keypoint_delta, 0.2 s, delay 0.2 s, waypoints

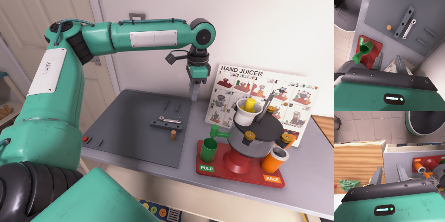R 604 204 81, 0 100 0, -99 0 11, 43. L 98 318 478, 0 100 0, -7 0 100, 36. Base. Head 36 40. Camera 566, 0 64 76, 100 0 0

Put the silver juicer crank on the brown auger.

R500500500500500500500500500 L437565563501501499494501499 E500500
